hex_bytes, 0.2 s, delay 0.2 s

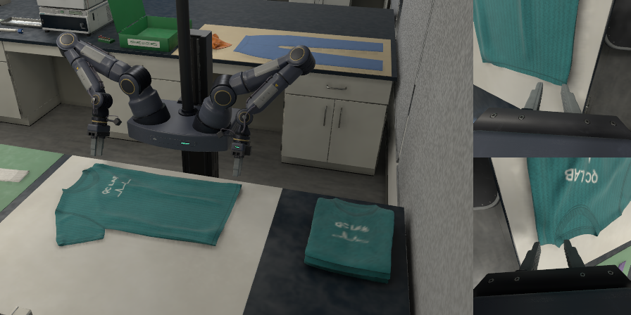R -591 1057 1721, -12 88 -46, -23 -47 -85, 42. L 7 1051 1561, -12 88 -45, 23 47 85, 33. Base. Camera 1128, 0 53 85, 100 0 0

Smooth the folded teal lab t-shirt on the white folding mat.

80292E81489E7F77F6B757F86DB82277E7E47EDB78800800800
